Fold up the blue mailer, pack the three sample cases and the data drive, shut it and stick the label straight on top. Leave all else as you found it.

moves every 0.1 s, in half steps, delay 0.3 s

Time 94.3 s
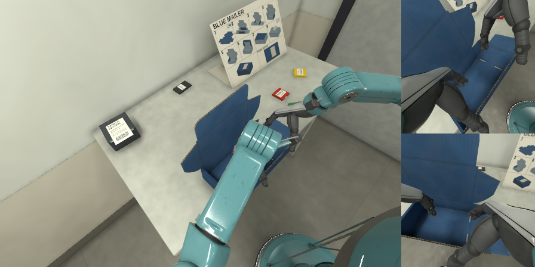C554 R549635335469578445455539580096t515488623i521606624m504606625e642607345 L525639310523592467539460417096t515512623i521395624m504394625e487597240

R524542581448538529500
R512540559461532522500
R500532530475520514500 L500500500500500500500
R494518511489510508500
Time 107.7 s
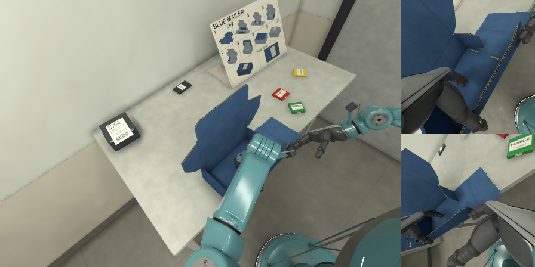C554 R570652331425517436467573559096t515488623i521606624m504607625e682610324 L526660313515592464538461416096t516507623i521395624m504396626e495604244

R453500448500470500500 Lm503482496
R478502452500476500500 Lm503481496
R493502467500484500500
R502502483500492500500m500498501 Lt499499500
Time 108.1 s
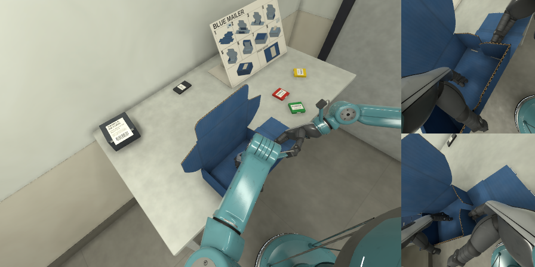C554 R553652330433517428460573555096t515488623i521606624m504607625e664620327 L526660313515592464538461416096t516508623i521395624m504396626e495604244

R504502502 Lm503481496
R513502539500514500500
R525502571500526500500 Lt500499500m503480495
R540502569500526500500m500499500
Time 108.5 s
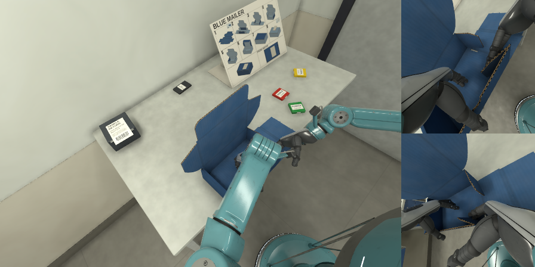C554 R551652322443517420453573549096t515488623i521606624m504608625e660622328 L526660312515592464539461416096t516508624i521395624m504395625e495604244

R542500552500518500500
R526500528m500501500 Lm503479495
hold
R499502502498502499500
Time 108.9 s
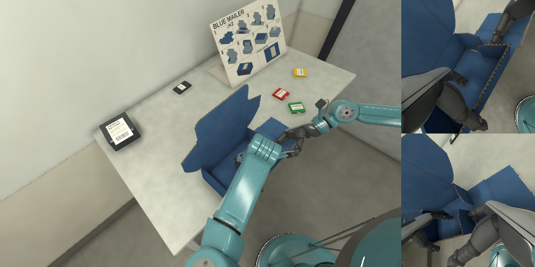C554 R556652333433518428460573555096t515488623i521606624m504606626e667619327 L526660312515592464539461416096t516507623i521395624m504395625e495604244

R499502502 Lt500499500
Lm503478495
Lt500501500m503478494
Lt500504500
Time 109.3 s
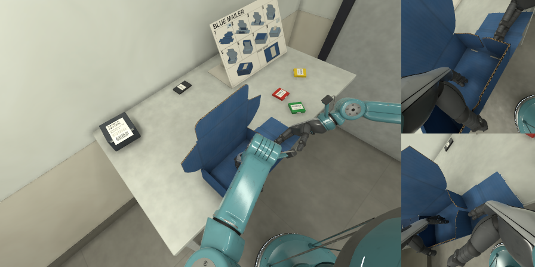C554 R560652336430518431462573557096t515488623i521606624m504606626e670617327 L526660312515592464539461416096t516507623i521395624m504395625e495604244

R497502505 Lt500504500
R496504507 Lt500504500m503477494
hold
hold
hold
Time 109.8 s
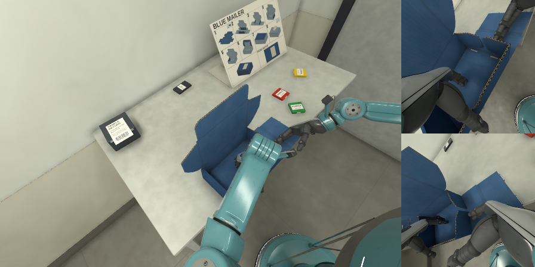C554 R560652336430518431463573557096t515488623i521606624m504606626e670617327 L526660312515592464539461416096t515511623i521395624m504395625e495604244

hold
hold
Lt499499501
Lm502480495
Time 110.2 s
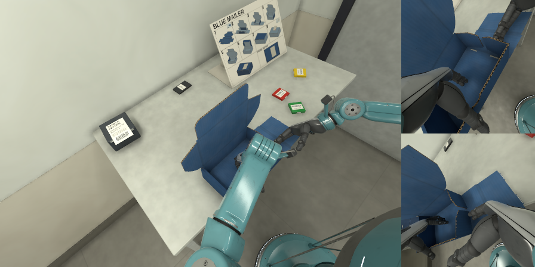C554 R559652336430517431463573557096t515488623i521606624m504606626e669617327 L527660313515592464538461416096t516513623i521395624m505392625e495604244

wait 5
Lm501481495
Lm501481496
hold
hold
hold
Lm502481495
Lm502482495
hold
hold
hold
L499518497
hold
hold
Lm501482496
hold
Lm501483496
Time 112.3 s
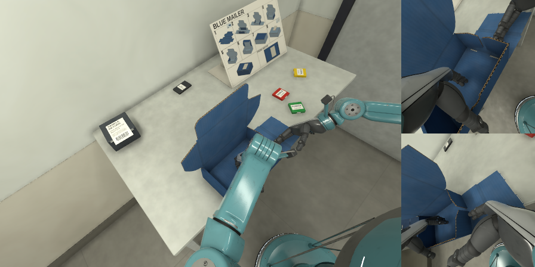C554 R559652336430518431463573557096t515488623i521606624m504606626e669617327 L526660313515592464538461416096t515512623i521395624m504393625e495604244

hold
hold
hold
hold
hold
hold
hold
Lm501484496
hold
hold
hold
hold
hold
hold
hold
Lm501484497
hold
hold
hold
hold
hold
hold
hold
hold
hold
Lm501485497
hold
hold
hold
hold
hold
hold
hold
hold
hold
Lm501485498
hold
hold
Lm501485497
hold
hold
hold
hold
hold
hold
Lm501485496
hold
hold
hold
Lm501485497
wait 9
Lm501485498
hold
hold
R540510481490508519500
R582518462479518539500 Lm501485497
R594526460475522546500
R582532470475520546500
R560546485477514547500m499501499
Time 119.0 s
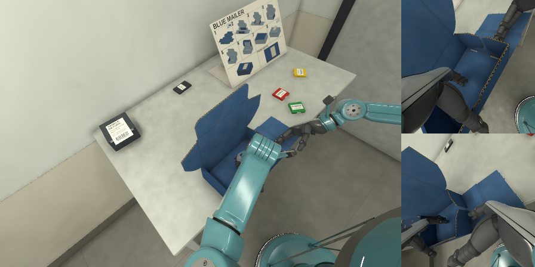C554 R562652335428512432460573555096t515488623i521606624m504607626e673617324 L526660313515592464538461416096t515512623i521395624m504394626e495604244

R539554499478510549500
R518560505478506549500
R503562511478504545500
R487548520484504534500
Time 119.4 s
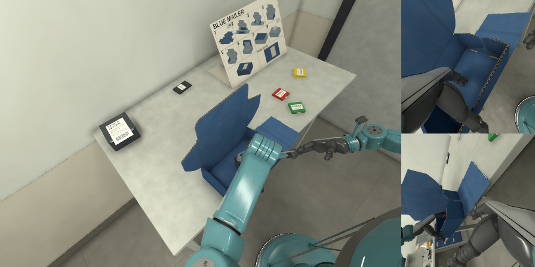C554 R579658328421475444444566550096t515488623i521606624m504606626e680626298 L527659313515592464538461416096t515512623i521395624m504393625e495604244

R469524533490502518500
R466498534499502497500
R478470520505502478500
R488450505508504468500 Lm501485496
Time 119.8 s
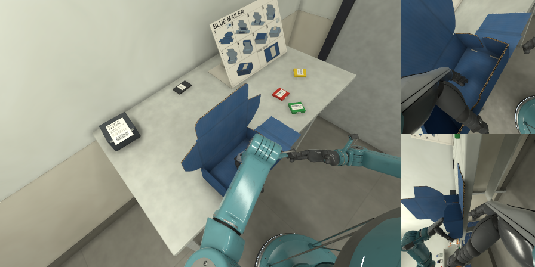C554 R582668331432443453426551545096t515488623i521606624m504607625e659638295 L526660313515592464538461416096t515512623i521395624m504393626e495604244

R488444501512502461500
R480444503518496453500
R469444503524492447500e579420593
R461450504528490449500e554404627
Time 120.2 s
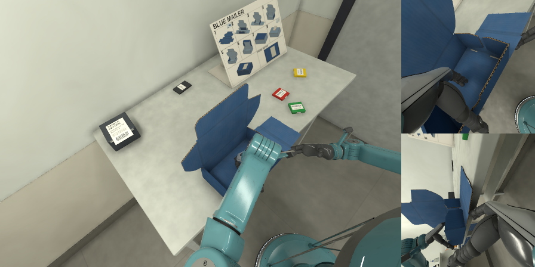C554 R576663335426453452433557547096t515488623i521606624m504607625e664636296 L526660313515592464538461416096t515512623i521395624m504393625e495604244

R456454506528486456500i502498501e515402636
R444456515523478469500e470438611 Lm502488498
R434458526517468482500i503497501e433484578 Lm502488499
R426466528513462489500 Lt501500500m502489499
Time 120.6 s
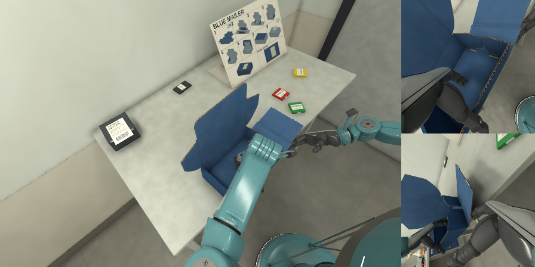C554 R571654335418492444455571555096t515488623i520608623m504607625e681620313 L527660313515592464538461416096t515512623i521395624m504392624e495605244

R424476527509464491500
R431492535500482500500i502499501 Lm502489499
R444506545492502507500 Lm502490499
R453512541492516502500
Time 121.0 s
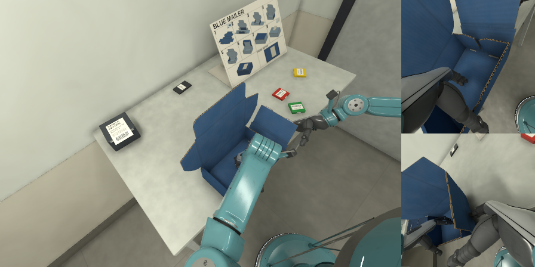C554 R558646338432514428455570556096t515488623i521605624m504607625e669613332 L526660313515592464538461416096t515512623i521395624m504392625e495605244

R455510533499522490500
R458506518508526477500i501502499
R461504509515526467500i500503499 Lt499499499m502490499
R466504500524522463500i500504498 Lm502491499
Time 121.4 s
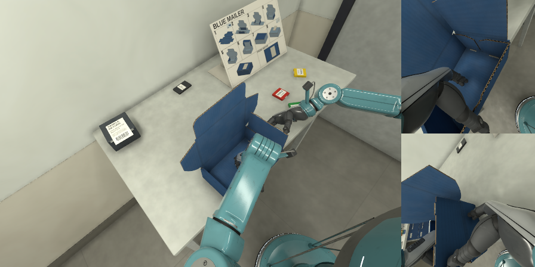C554 R546646346434511425453571552096t515488623i522603625m504607625e654617335 L526660313515592465538462416096t516512623i521395624m504392625e495605244

R472508494531518464500i500505498 Lt499500500
R479512489537516470500i500505498 Lt500501501
R486518483543512475500i499505498 L501518494492500493500
R491520484547506480500i499504498 L497512496492496493500t500499501m501492499
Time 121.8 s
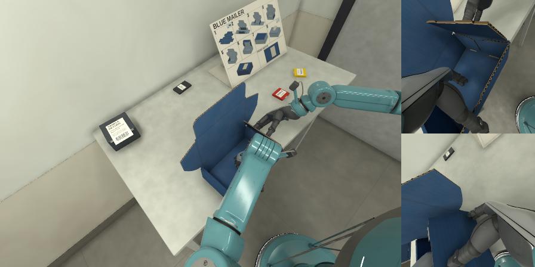C554 R538647349428534440479572566096t514487622i522603625m504607625e648614340 L526660313515592465538462416096t515511622i521395624m504392625e495605244

R495524484549500485500t501501500i499502499 L491502500493492496500t500498501
R499524486544494490500t500501500 L476476510495480497500
R503520486539490491500t499502500 L464450519497470496500t500497501m499494499
R505514491523492494500t498503500 L471442521505480498500m499504501e486470504
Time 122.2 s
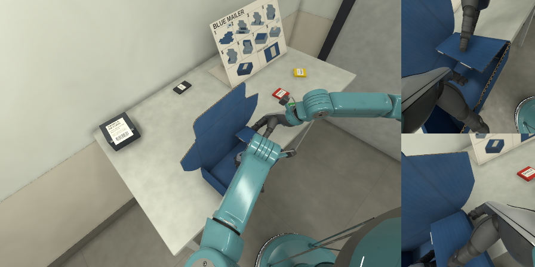C554 R535651347432562461497551586096t516488622i521604625m504607625e641615340 L526659313516592465539461416096t515514622i521395624m505392625e495605244

Rt498504501 L481454515513498500500t500499500m499508501e481476492
Rt497503501 L487466511518514501500t500501500
Rt497502500 L494476511522524501500m499504500
Rt496501500i501505499 L496478507525528500500
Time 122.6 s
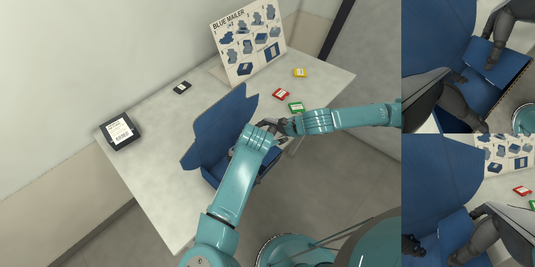C554 R535655346438574476495527596096t518490623i521603625m504607625e639617338 L521651316522592468551461423096t515511623i521395624m505386624e493601245

Ri501505498 L500480509525528500500
L515482522520522502500
Ri500501500 L533488536513516500500
Rt497501500i500499501 L544500544507508499500
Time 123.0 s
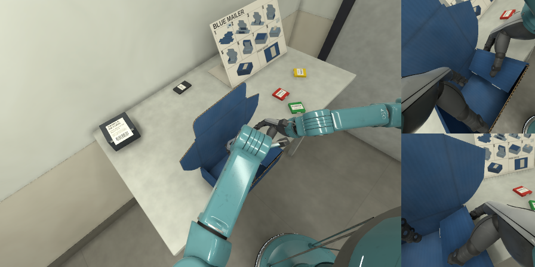C554 R535655345438574475495527596096t517492623i521604625m504607625e640617338 L519645319518596481538475411096t515512623i521395624m504393625e488599240

L543516542
L530530525
Rt497501500 L512536511
L504526502
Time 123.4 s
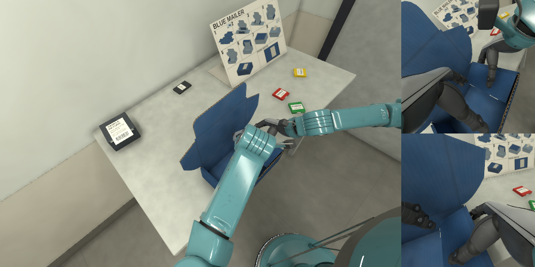C554 R535655345438574475495527596096t516492623i521607624m504607625e640617338 L525643326516598489527485405096t515512623i521395624m504393625e491600243

Rt496501500
hold
hold
Rt497501500
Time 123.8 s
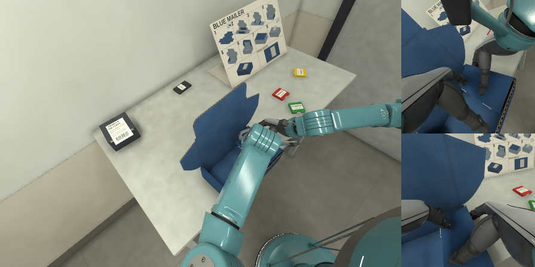C554 R535655345438575475495527596096t516492623i521604625m504607625e640617338 L529649329516598489527485405096t515512623i521395624m504393625e495603246

hold
hold
Li500499500
hold
Rt498500500
hold
Li500499500
hold
hold
hold
hold
Rt499501500
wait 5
Li501499500
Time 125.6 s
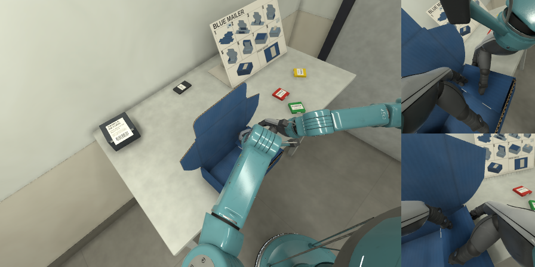C554 R535655345438575475495527596096t516492623i521604625m504607625e640617338 L529649329516598490527485405096t515512623i521394624m504393625e495603246

hold
hold
Rt498501500
hold
hold
hold
Li499500500
hold
hold
hold
hold
hold
hold
hold
hold
Li501500500
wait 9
Li500499500
hold
hold
hold
hold
hold
hold
hold
hold
Li500501500
hold
hold
hold
hold
Li499501500
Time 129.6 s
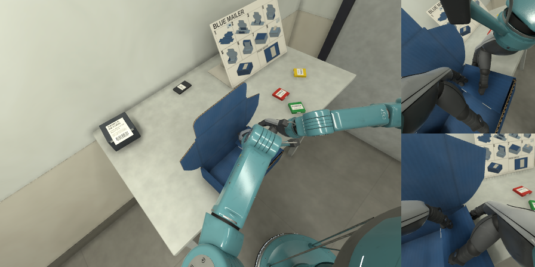C554 R535655345438575475495527596096t516492623i521604625m504607625e640617338 L529649329516598490527485405096t515512623i521394624m504393625e495603246

Li499503500
Li499504501
Li500505501
Li500505502
Li500506502
Li501506502
Li501506501
Li501506501
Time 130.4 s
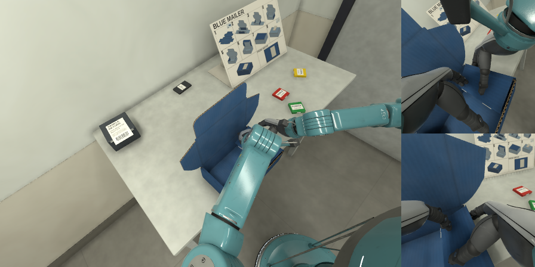C554 R535655345438575475495527596096t516492623i521604625m504607625e640617338 L529649329516598490527485405096t515512623i520399625m504393625e495603246

Li500503501
hold
Li500501500
hold
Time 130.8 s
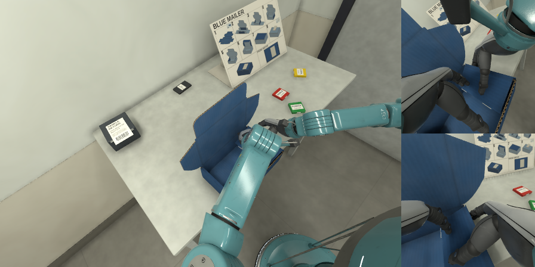C554 R535655345438575476495527596096t516492623i521604625m504607625e640617338 L529649329516598490527485405096t515512623i521406626m504393625e495603246

Li500499500
Li500498500
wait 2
Li500497499
hold
Rt499501500 Li500497499
Li500499500
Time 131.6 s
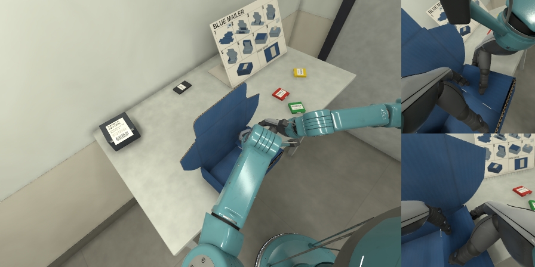C554 R535655345438575476495527596096t516492623i521604625m504607625e640617338 L529649329516598490527485405096t515512623i521406627m504393625e495603246

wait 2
Li500499500
Li500498499
Li500497499
hold
R505496503499494502500 Li500500501
R520486509493480508500
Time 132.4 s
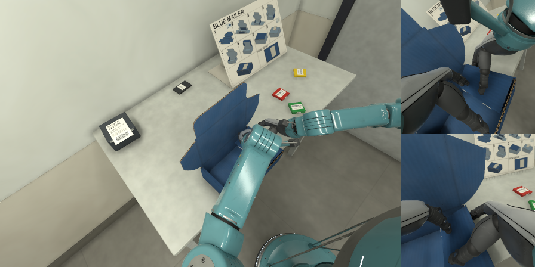C554 R535655345438575476495527596096t516493623i521604625m504607625e640617338 L529649329516598490527485405096t515512623i521404626m504393625e495603246

R531476514490470510500 Li500499499
R532474513493466510500t500497500e555450528 Li501498499
R527476508501464507500t500496500 Li501496498
R521480502508464502500 Li501492497
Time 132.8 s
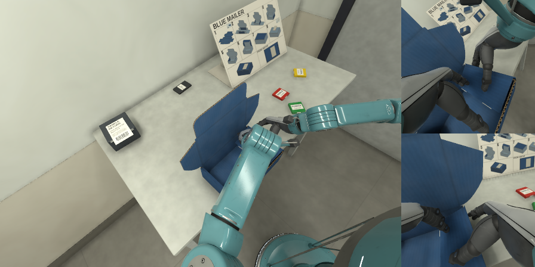C554 R538653346438572468485529594096t515493623i521604625m504607625e643615339 L529649329516598490527485405096t515512623i521403627m504393625e495603246

R518482501512464499500t500497500 Li500489497
R517486498513464498500 Li500488496m501500500
R517486498514462499500 Li500490496
R517486498514462499500 Li500493497m501501500
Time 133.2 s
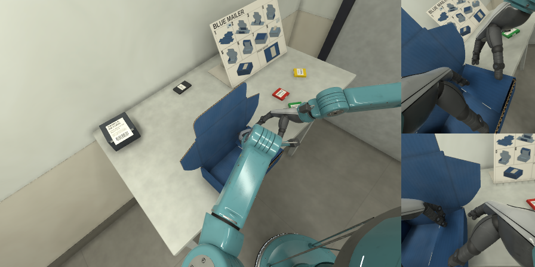C554 R544648347446571454460527588096t515489623i521604625m504607625e653606344 L529649329516598490527486405096t515512623i521403627m504393625e495603246

R515486497514466496500 L500506500501502498500i500497499
R509488491513470498500 L501514498506502494500i500498500
R499492488510476499500 L502528496511500488500
R488498484 L504546500519500478500i501500500
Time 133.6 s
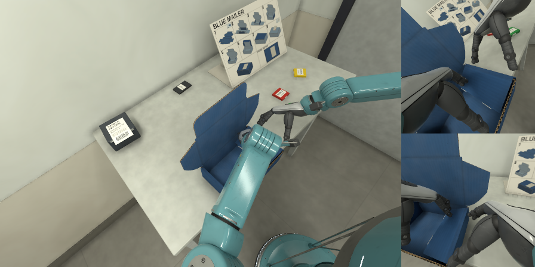C554 R548646346461577449437519576096t515488623i521604625m504607625e655599347 L529649329516598490527486405096t515512623i521395624m504394625e495603246

R485500485 L507558504521500473500m499500500e500544454
R491500491 L511558508522500471500i501502501e506542460
L517548514520500476500i501502501e516536475
L524528520512500486500i501502501e522522498
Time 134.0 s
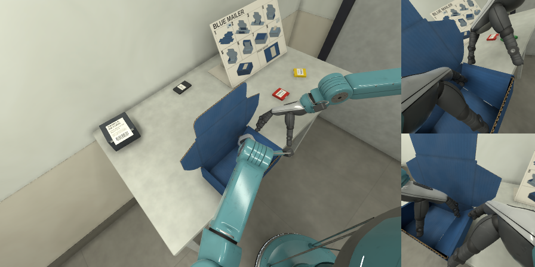C554 R548644343469580449428515567096t515488623i521604625m504607625e654597348 L530655330528596500526493404096t515512623i521392623m505394625e494608240

Rm502500501 L524512520506500494500i501502501
L520508513
hold
L512506504i504498500
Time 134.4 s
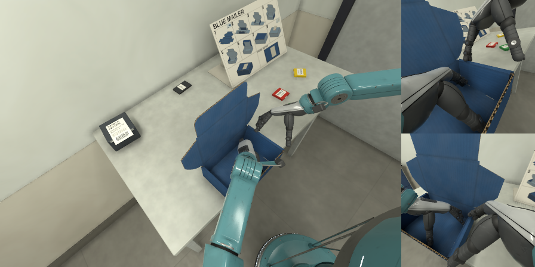C554 R548644343469580449429515568096t515488623i521604625m501607624e653598348 L533663333540591512526501403096t515512623i518396624m504394625e497615235

Rm505498501 Li505498499
Li505497499
Rm506498501 Li506496499
Rm506498501
Rm507498501 Li507495498
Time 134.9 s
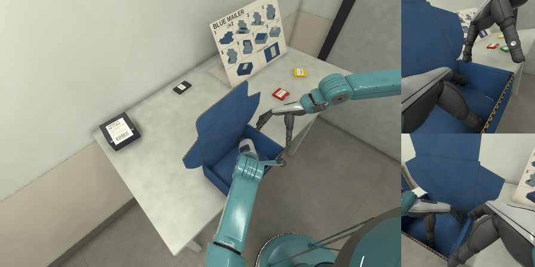C554 R548644344468581450429515569096t515488623i521604625m501607625e654598348 L534663334540591514527502404096t515512623i517398625m504394625e498616235

Li507495498
Rm508497501 Li508495498
Rm508497501 Li509494498
Rm508497501 L513502505i509493498
R492500489m508497501 L519500508i510493498
Rm508497501 L519500508i510493497
Li510493497
Rm509497500
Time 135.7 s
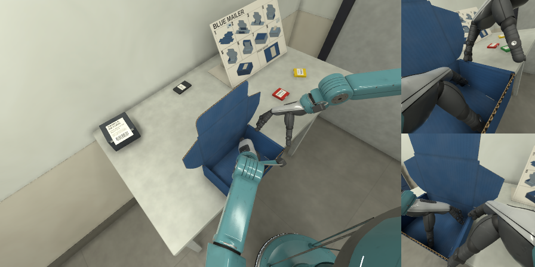C554 R548644344469581450430515570096t515488623i521604625m503607625e654598348 L534663334540591513528502404096t515512623i519397625m504394625e498616235

Li509494498
Li508496499
Rm508497501 Li508496499
hold
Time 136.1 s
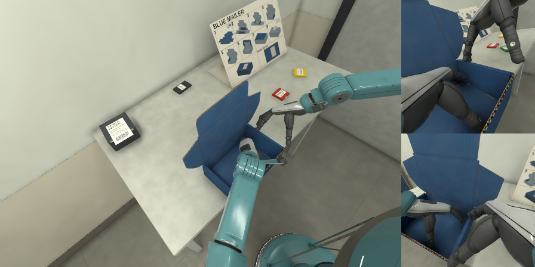C554 R548644344468581451430515570096t515488623i521604625m503606625e654598348 L535663335540591513528501404096t515512623i521394624m504394625e498616236

Li507496498
hold
Li506496498
Rm507498501
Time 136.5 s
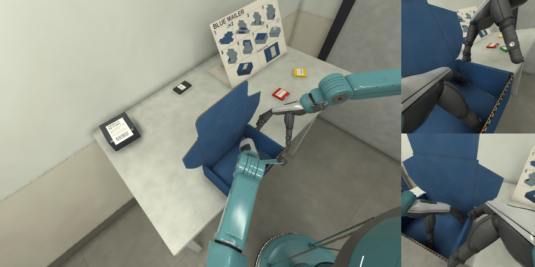C554 R548644344468581451430516570096t515488623i521604625m504606625e654598348 L535663335540591513528501404096t515512623i523394624m504394625e498616236

hold
Rm506499501 Li506493497
L513498505
Rm506500500 L516496509i505493497
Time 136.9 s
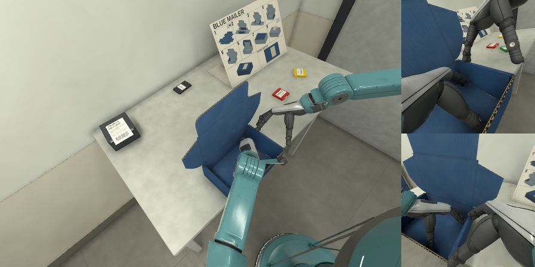C554 R548644344468581450430516570096t515488623i521604625m505605625e654598348 L535663335540591513528501404096t515512623i522396625m504394625e498616236

Rm506501500 Li505492497
hold
hold
Ri500502499
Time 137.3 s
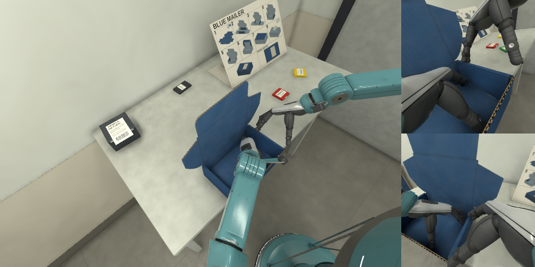C554 R548644344468581450430515570096t515488623i521604625m505605626e654598348 L535663335540591512528501404096t515512623i522396625m504394625e499616237

hold
Rm505500500
Ri499503499
Ri499504499 Li505495498
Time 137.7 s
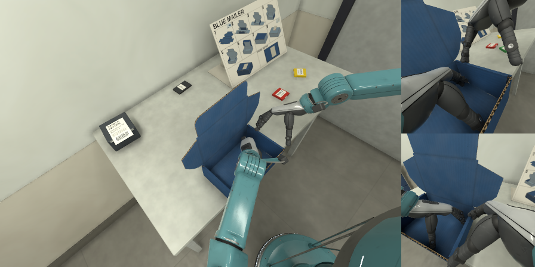C554 R548644344468581450430515570096t515488623i521604625m505606625e654598348 L536663335540591512527501404096t515512623i522393624m504394625e499616237

R494500490 L511496506i505496498
R497502494i500503499m504499501 L514494508
R498502495 L517492511
R498502495497494501500m504499501 L517492511i505497499
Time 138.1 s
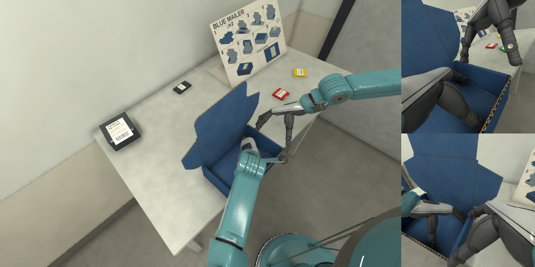C554 R548644344468581450430515569096t515488623i521605624m505607625e654598348 L536663335541591512527501404096t515512623i522392623m504394625e499616237

Ri500499500 L513492509i505497499
Rm503499501 L512492507i506498499
R496510491 Li506499499
R496522491 Li507499500
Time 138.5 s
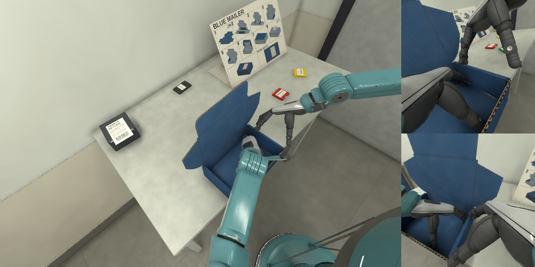C554 R548644344469581450429515569096t515488623i521608623m505607625e654597348 L537662336540591512527500404096t515512623i520394623m504394625e500615238

R496532491m503501500 Li507500501
R497540489 Li507502501
R497540489i499501500m502502499 Li507503501
R496500503499500497500t501501500i498500500m501502499 L496502503500500500500i507505501
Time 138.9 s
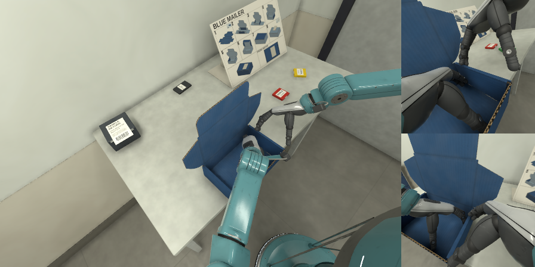C554 R548645345468581450429514569096t515488623i522605624m505604626e654598348 L537662337540591511528500404096t515512623i520396624m504394625e500615239

L496504503
Li504504501
Rm499500500 Li502503501
Rm499500500 Li502503501
